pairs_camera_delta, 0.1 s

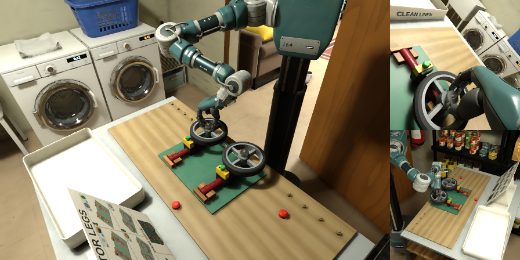R 52 -22 961, 5 77 64, -87 -29 41, 22, tips 16 27 124, 24 65 125, 6 63 125, -11 43 56, -22 42 51. Base. Camera 703, -5 -77 -64

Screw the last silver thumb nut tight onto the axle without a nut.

position x=-1 y=-1 z=+1 rotation rx=-0.6 ry=-9.8 rz=-8.3 grip=+2 thumb thumb_x=+0 thumb_y=-1 thumb_z=+0 index index_x=+0 index_y=+3 index_z=+0 middle middle_x=+0 middle_y=+3 middle_z=+0 ring ring_x=+0 ring_y=+0 ring_z=+0 little little_x=+0 little_y=+0 little_z=+0 | base forward=+0 left=+0 turn_left=+0.0
